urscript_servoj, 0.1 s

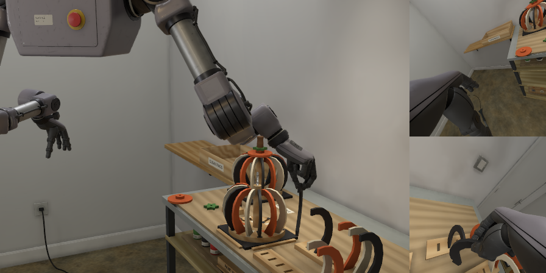R joints -25 33 103 -9 -84 105, 266 -546 244, 0 -4 -100, -1 -100 4, 2, tips 14 39 124, 21 55 126, 5 56 125, -12 42 57, -27 38 53. L joints -20 13 117 8 -59 7, 372 324 259, 0 0 -100, -100 0 0, 96, tips 15 12 123, 26 -105 124, 5 -106 125, -16 -106 122, -40 -102 103. Torso joints 789. Base. Camera -1172 -693 697, 93 28 -21, 29 -96 0
servoj([-0.4399, 0.5687, 1.8006, -0.1574, -1.4698, 1.8321]) # right
rq_move(250) # right
set_thumb([0.014, 0.039, 0.124]) # right
set_index([0.021, 0.055, 0.126]) # right
set_middle([0.005, 0.056, 0.125]) # right
set_ring([-0.012, 0.042, 0.057]) # right
set_little([-0.027, 0.038, 0.053]) # right
servoj([-0.3547, 0.2353, 2.0414, 0.1457, -1.0328, 0.1236]) # left
rq_move(0) # left
set_thumb([0.015, 0.012, 0.123]) # left
set_index([0.026, -0.105, 0.124]) # left
set_middle([0.005, -0.106, 0.125]) # left
set_ring([-0.016, -0.106, 0.122]) # left
set_little([-0.040, -0.102, 0.103]) # left
set_torso([0.789])
set_base([0.000, 0.000, 0.0000])

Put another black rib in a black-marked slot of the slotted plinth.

servoj([-0.3095, 0.5073, 1.7208, -0.2165, -1.3645, 1.6181]) # right
rq_move(255) # right
set_thumb([0.020, 0.073, 0.106]) # right
set_index([0.019, 0.035, 0.117]) # right
set_middle([0.005, 0.040, 0.116]) # right
set_ring([-0.012, 0.043, 0.056]) # right
set_little([-0.027, 0.039, 0.052]) # right
servoj([-0.3548, 0.2366, 2.0415, 0.1479, -1.0331, 0.1241]) # left
set_base([0.000, 0.000, -0.0001])
